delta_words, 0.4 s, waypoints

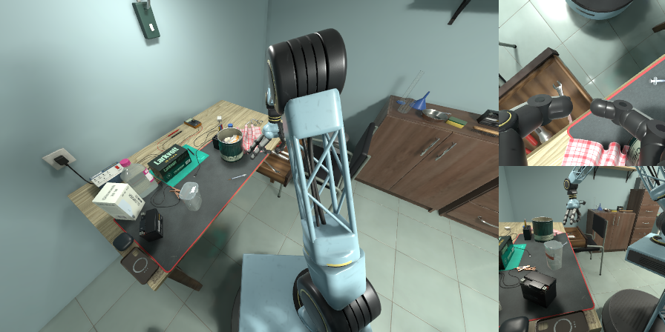R 129 623 659, 5 98 -21, -96 -1 -27, 20, tips 0 -23 158, 30 124 157, 0 20 160, -30 125 156. Base. Head 2 48. Camera 1499, 0 74 67, 100 0 0

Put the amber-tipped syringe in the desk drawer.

R left 52 down 11 near 21 tipaway 3 ccw 31 tipleft 3 close 1t500500500i500500500m500500501r500500500 B500500500 E500500
